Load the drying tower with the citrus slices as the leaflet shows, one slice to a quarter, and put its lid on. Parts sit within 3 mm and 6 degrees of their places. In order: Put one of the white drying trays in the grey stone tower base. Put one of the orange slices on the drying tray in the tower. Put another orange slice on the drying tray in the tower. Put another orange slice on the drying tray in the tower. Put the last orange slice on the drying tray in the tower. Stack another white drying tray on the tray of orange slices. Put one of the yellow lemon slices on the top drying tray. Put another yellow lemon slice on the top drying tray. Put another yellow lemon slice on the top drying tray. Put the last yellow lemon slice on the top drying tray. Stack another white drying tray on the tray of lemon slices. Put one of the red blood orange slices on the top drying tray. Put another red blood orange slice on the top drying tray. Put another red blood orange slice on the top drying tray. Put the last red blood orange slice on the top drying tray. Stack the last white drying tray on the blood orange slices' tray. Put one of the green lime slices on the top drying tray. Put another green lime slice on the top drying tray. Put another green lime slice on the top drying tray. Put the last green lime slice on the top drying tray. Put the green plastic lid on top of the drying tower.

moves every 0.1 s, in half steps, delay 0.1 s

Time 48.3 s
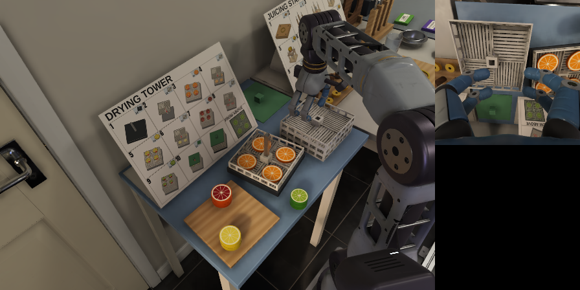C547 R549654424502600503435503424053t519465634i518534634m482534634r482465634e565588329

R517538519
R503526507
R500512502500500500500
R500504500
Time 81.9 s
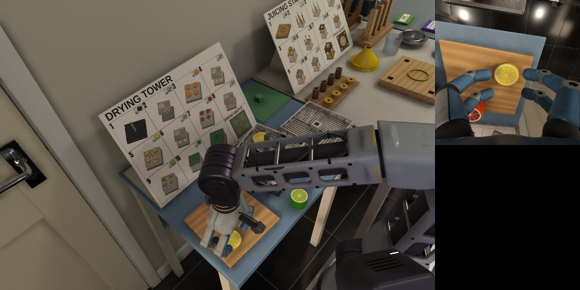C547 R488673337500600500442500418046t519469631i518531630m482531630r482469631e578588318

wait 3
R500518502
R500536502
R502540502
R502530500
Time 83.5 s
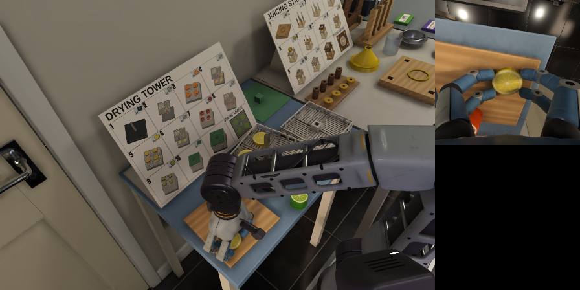C547 R488681338500600500442500418037t519474631i518527631m482527631r482473631e576588319

R500498500t500499499i500498499m500497499r500502499
R500484502t500501498i500495497m500494497r500505497
R503468507t500503498i500495497m500493497r500506497
R518454525502498498500t500502499m500495498r500505498
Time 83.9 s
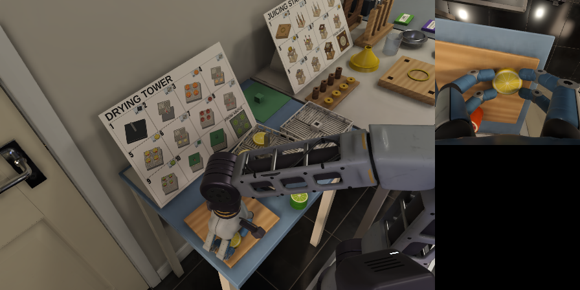C547 R488679338500600500442500418035t519474630i518525630m482526631r482474631e577588318

R533450546503498496500t500501499i500497499
R545452567505496497500
R553456578507496495500
R556456585507494495500t500502500i500497499r500506498
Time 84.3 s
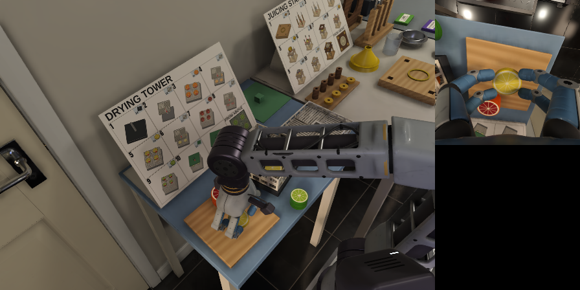C547 R494670346501600501444502417035t519474630i518524630m482525630r482474631e581589316

R558456585507496493500i500496499m500495498
R558456585507496493500t500502499
R558456585507496493500r500506497
R556456585507494495500
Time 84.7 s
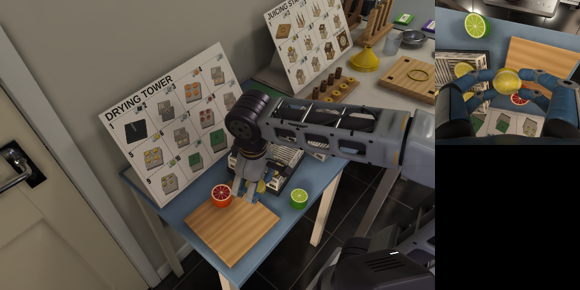C547 R506660365505600506447507416034t519474630i518524630m482525630r482474631e583589310

R558456587509494493500
R558456585509494493500r500506498
R558458587507496493500
R558464587507496493500
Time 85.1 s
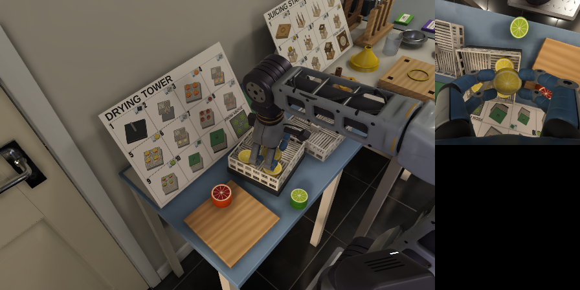C547 R517652381507599510450512414034t519474630i518524630m482525630r482474630e580589307

R556478587507496493500
R546518573507496495500
R535562555505496495500
R519584530
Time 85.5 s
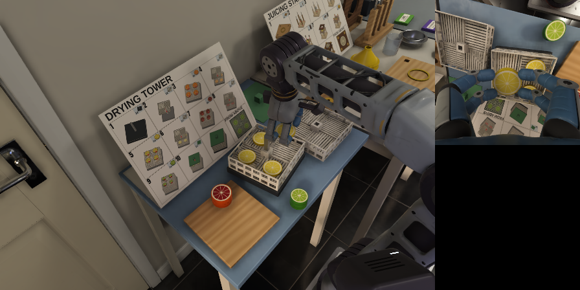C547 R528650399510599514453517413034t519474630i518524630m482525630r482474630e574588309

R508582512
R500564502
R498544500502500500500
R498522500
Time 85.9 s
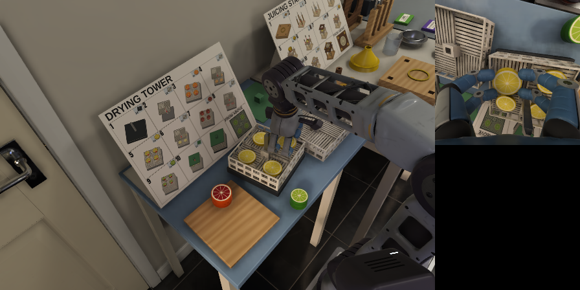C547 R530665401511598515454518413034t519474630i518524630m482525630r482474630e572588311

R500508500t500501500i500498499m500496499r500504499
hold
hold
hold
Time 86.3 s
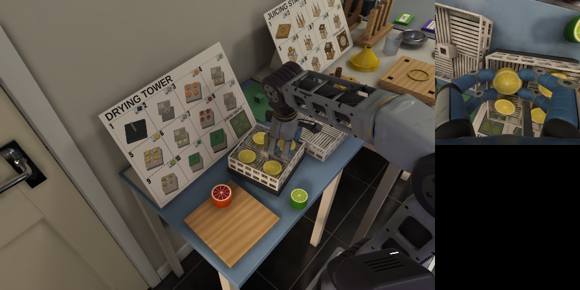C547 R530667401511598516454519413034t519474630i518524630m482525630r482474631e572588311

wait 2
R500504500t500501500i500499500m500498499r500502499
R500510498t500499500i500499500m500499500r500501500
R500510498i500501500m500501500r500499500
R500508500
R500504500t500499500i500502500m500502500r500498500
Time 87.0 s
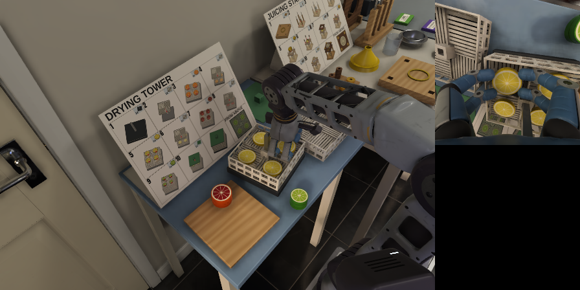C547 R530668401511598516454519413035t519473630i518524630m482525631r482474631e572588311

Rt500497500i500504500m500504500r500497500
Rt500496500i500506500m500505500r500496500
hold
hold
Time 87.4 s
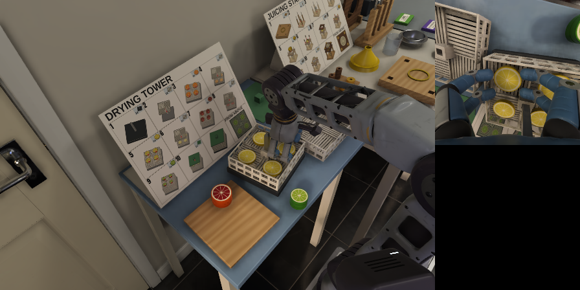C547 R530669401511598516454519413042t519470630i518528630m482529631r482471631e572588311

R500482500
R503462505500502500500
R520448524497508504500
R539448545493512507500
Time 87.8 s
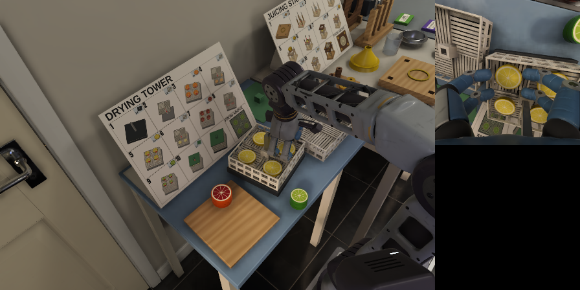C547 R530665401511598516454519413046t519469630i518531630m482531631r482469631e572588311

R559462569490518508500
R569480583488522510500
R576494590488526510500
R574502588488526510500
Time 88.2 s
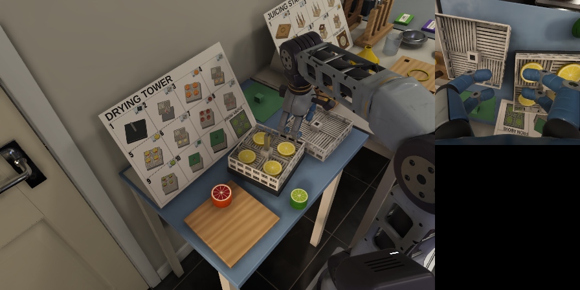C547 R540658413506599508443510418046t519469630i518531630m482531631r482469631e567588318

R560524573490520508500
R543548554493514507500
R523550528
R510540512500504500500
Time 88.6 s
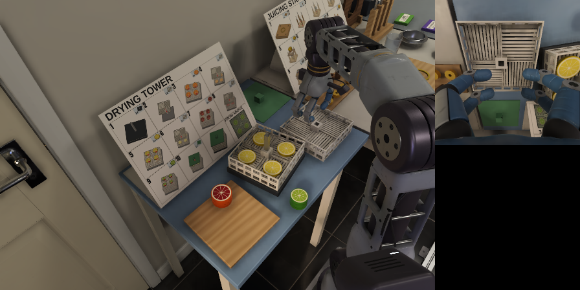C547 R553662428500600500431500427046t519469630i518531630m482531631r482469631e564588334

R502522502
R500510500
hold
hold
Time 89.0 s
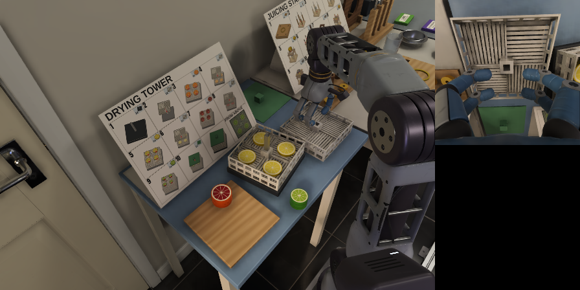C547 R554668430500600500430500428046t519469630i518531630m482531631r482469631e564589337

hold
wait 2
R500524500t500502501m500499500r500501500
R500544500t500505500i500496499m500496499r500505499
R500550498t500502500i500499500m500499500r500502500
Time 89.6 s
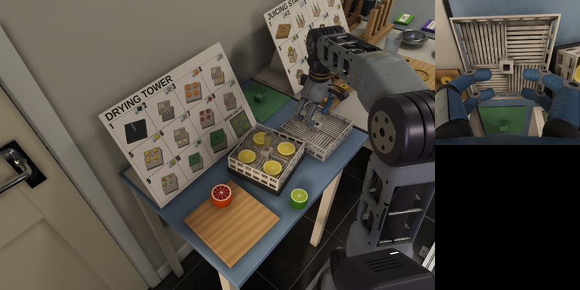C547 R554669430500600500430500428046t519469630i518531630m482531631r482469631e564589337

R500534498i500498500m500499500
R500520500r500499500
hold
hold
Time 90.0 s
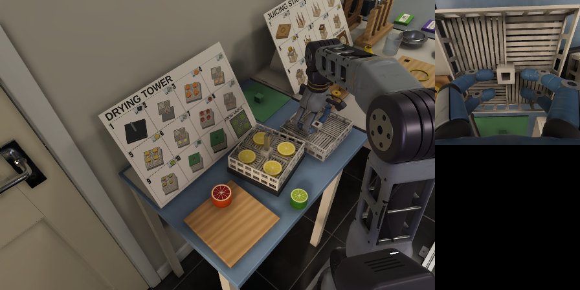C547 R554676429500600500430500428042t519472630i518529630m482529630r482472631e564589338

hold
Rt500503500i500497500m500497500r500504500
Rt500507500i500494500m500493500r500507500
Rt500510500i500491500m500490500r500510500
Rt500510500i500489500m500489500r500511500
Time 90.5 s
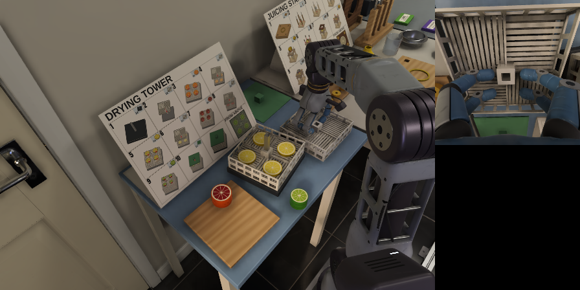C547 R554677429500600500430500428038t519473630i518527630m482528630r482473631e564589338

Rt500504500i500490500m500495500r500505500
Rt499492500i500501500m500495500r500505500
Rt499496499i500497498m500498499r500503499
Rt500503497i500492496m500492496r500508496
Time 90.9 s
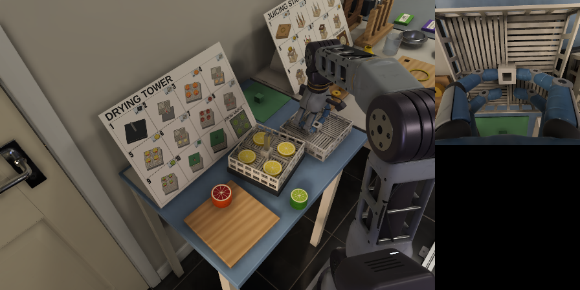C547 R554677429500600500430500428024t519479631i518519631m482517630r482483631e564589338

Rt500512495i500484492m500486492r500514492
Ri500484493m500486493r500514493
R500490500t500511496i500484493m500490496
R500472500t500511496r500507498
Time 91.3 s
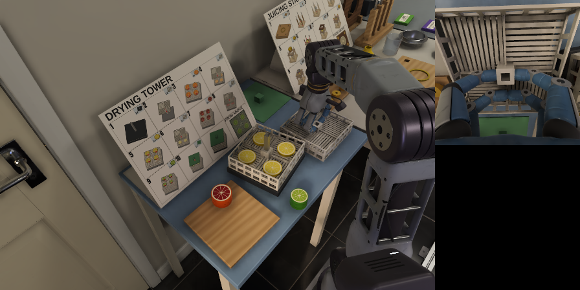C547 R554677429500600500430500428021t518479630i518516629m482507625r482494625e564589338

R500446500i500483492
R498420498500498500500i500484492m500494497
R488404490t500509496i500486493m500496499r500504498
R467400478500496500500t500507496i500489494m500498500r500502499
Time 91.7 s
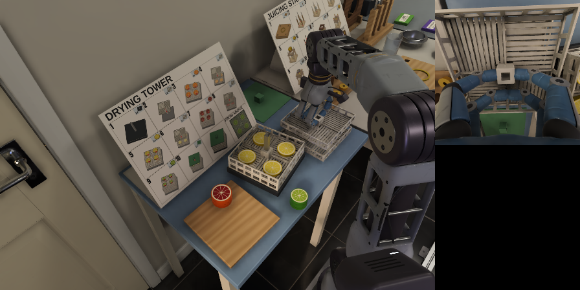C547 R554667429500600500430500428020t518480631i518516631m482506626r482494627e564589336

R445414464498494500500t501506497i500490495m500500501r500500501
R425436451498492500500t501505497i500492496m500501501r500499500
R413460440498490500500t500505498i500493497m500502501r500498501
R406470435500490502500t500505498i500494497m500502501
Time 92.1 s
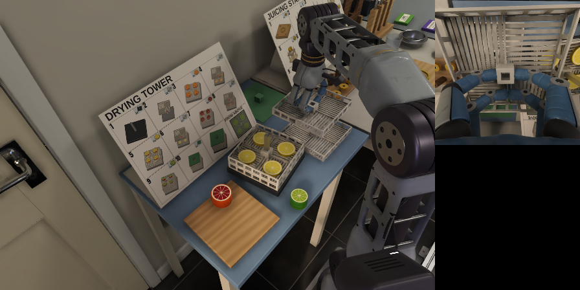C547 R546651424500600500433500426021t518479631i518516631m482507628r482494628e564588330

R404476435500490502500t500504498r500498501
R404476435500490502500
R407482439498490502500
R418492445498492502500t500505498i500493497r500501500
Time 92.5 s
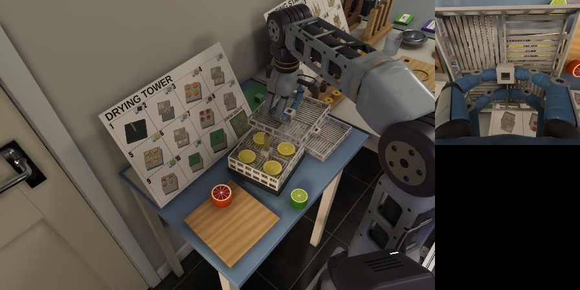C547 R525644410500600501439501421021t519479631i518516631m482509629r482491629e565588323

R440508459498494500500i500492496m500499499r500502499
R467522478500496500500
R487526494t500506497
hold
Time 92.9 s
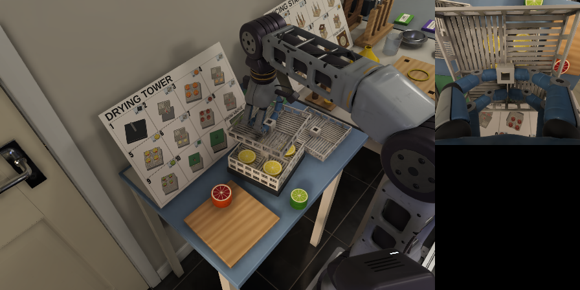C547 R513644401501600500442501418021t519479631i518516631m482509628r482492628e565588322

hold
R500498500500500502500
R500500500
hold
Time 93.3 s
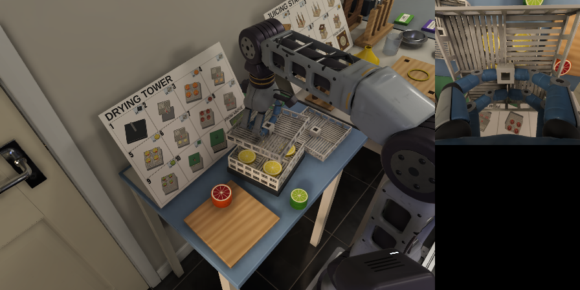C547 R512647401500600500443500418021t519479631i518516631m482508628r482493628e565588322

hold
hold
R500502500502500502500
R500506500504500503500
R500512500
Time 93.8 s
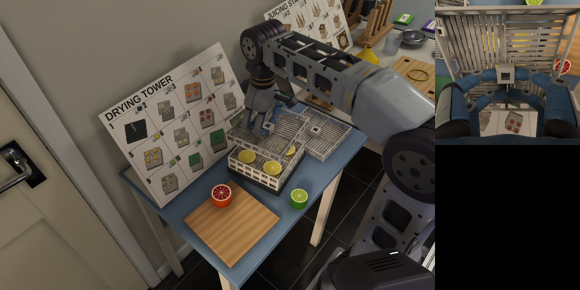C547 R512647401499600501442500418021t519479631i518516631m482508628r482493628e565588322

R500516500
R500520500
R500522500
R500534500
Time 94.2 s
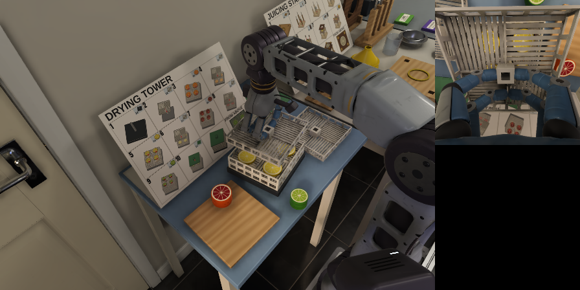C547 R512651401498600502443500418021t519479631i518516631m482508628r482493628e566588321

R500542500
R500548500
R500546500
R500538500
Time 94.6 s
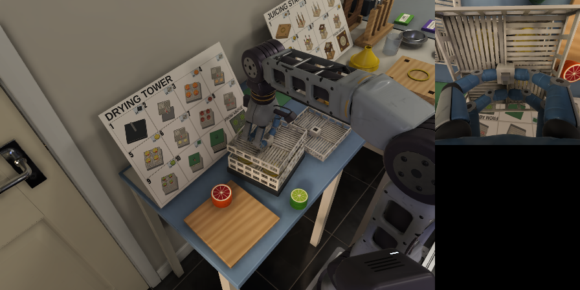C547 R512658401498600502443500418021t519479631i518516631m482508628r482493628e566588321

R500526500i501492496
R500512500i501492496
Ri501492496
Ri501492496
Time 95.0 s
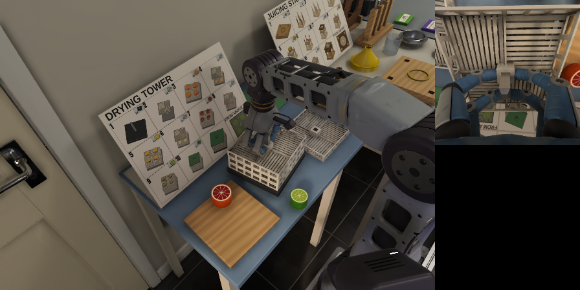C547 R512664401498600502443500418021t519479631i518516631m482508628r482493628e565588322

Ri502492496
Ri502492496
Ri502492496
Ri502492496
R500502500t500503499i501496498
Rt500500501i500499500
R500504500t500499500i500501500m500501500r500499500
hold
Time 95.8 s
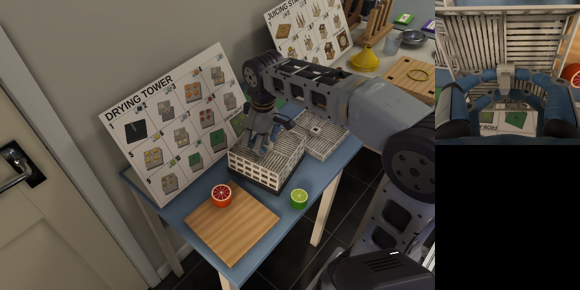C547 R512664401498600502443500418023t519478632i518517631m482508628r482493628e565588322

Rt500499499i500501500m500502500r500498500
Rt500499500i500501500m500502500r500498500
Rt500495500i500505500m500506501r500494501
Rt500494500i500508500m500513502r500487502
Rt500492501i500510499m500516502r500483502
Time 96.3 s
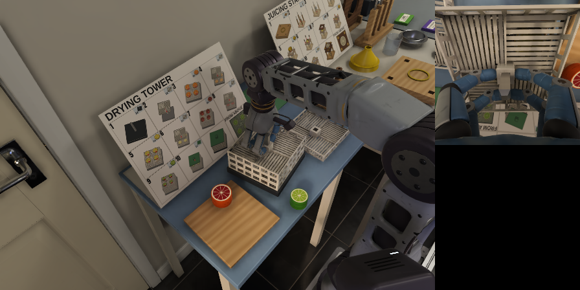C547 R512665401498600502443500418026t519477631i518519631m482510628r482491628e565588322

Rt500496499m500513501r500486501
Rm500508501r500491501
Rt500502499
hold
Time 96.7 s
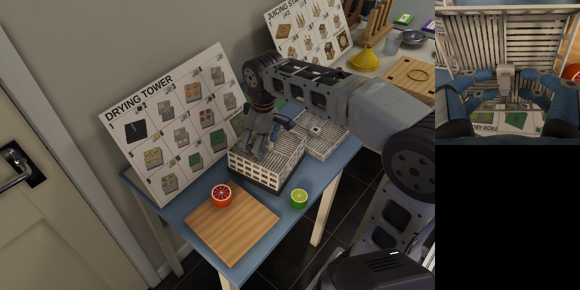C547 R512665401498600502443500418043t519469630i518529630m482527630r482473630e565588322

R500496500t500498501i500504501m500505501r500495501
R500482500t500496502i500504502m500505502r500495502
R500464500
R500442500m500502501
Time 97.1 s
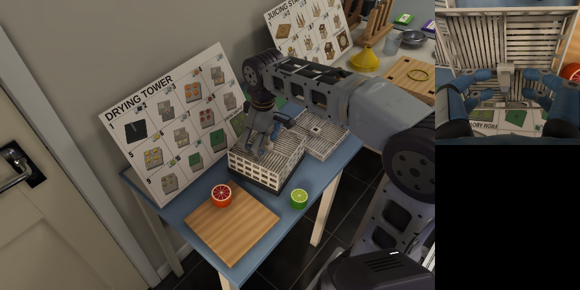C547 R512664401498600502443500418047t519468631i518532631m482531631r482468632e565588322

R497426495
R483420479
R466432460
R447474442
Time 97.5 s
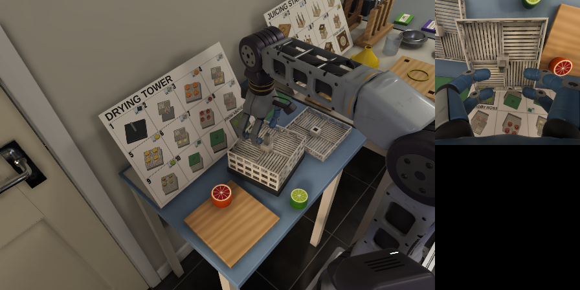C547 R510648398498600502442501418050t519467632i518533632m482533632r482467633e566588320

R437518432498500500500
R433546428
R436550426496500499500
R435552428
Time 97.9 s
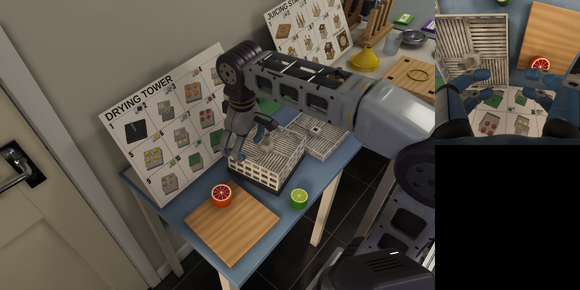C547 R499650387499600502443501418050t519467632i518533632m482533632r482467633e568588319

R437552430
R444550437498500500500
R454546449
R471540469
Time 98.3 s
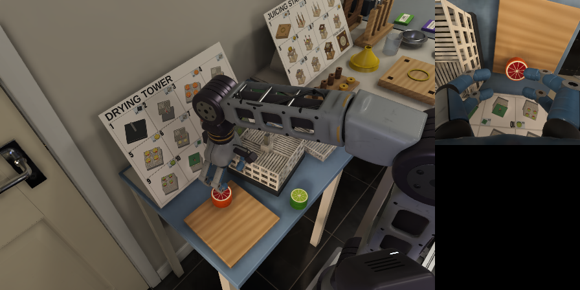C547 R486662371501600501443501418050t519467632i518533632m482533632r482467633e566588321

R488532486
R496518497
R500506500
hold
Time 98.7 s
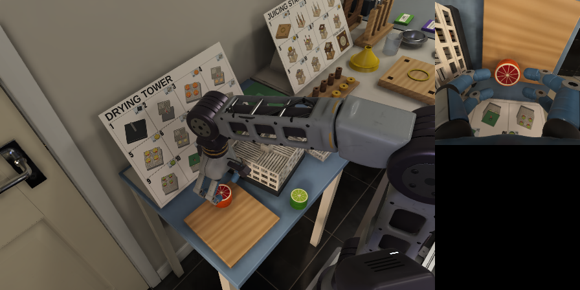C547 R483667368500600500442500418050t519467632i518533632m482533632r482467633e564588322

hold
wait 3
R498520500
R498538502
R498542502
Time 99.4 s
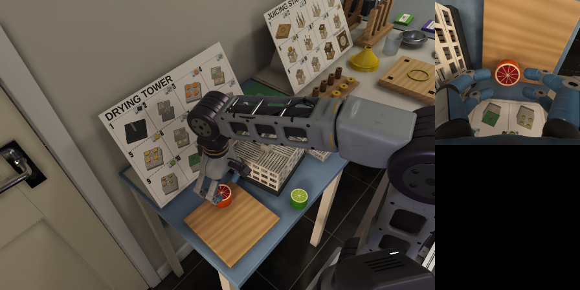C547 R483668368500600500442500418050t519467632i518533632m482533632r482467633e564588322

R500528500
R500514500500500500500
R500506500
hold
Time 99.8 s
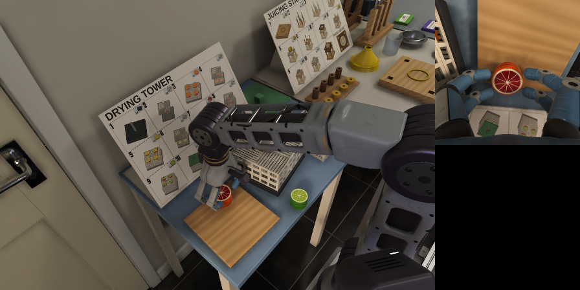C547 R483674368500600500443500418050t519467632i518533632m482533632r482467633e563588323

hold
hold
Rt500504498i500497498m500497498r500503498
R500502500t500506498i500495498m500495498r500505498
hold
